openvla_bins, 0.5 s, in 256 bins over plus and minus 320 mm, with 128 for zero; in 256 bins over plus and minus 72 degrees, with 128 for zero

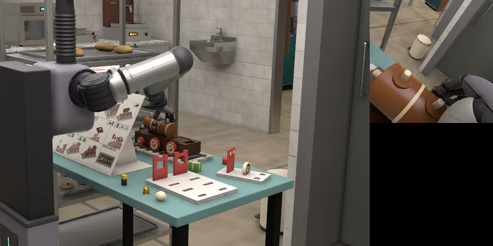R -96 10 2220, -22 88 42, 70 -16 70, 50, tips 13 9 105, 17 71 105, 3 71 105, -11 72 102. Base. Camera 615, 2 -97 -22

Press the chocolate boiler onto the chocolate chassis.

128 132 129 128 128 128 108 128 122 129 128 132 128 128 130 128 128 129 128 128 128 128
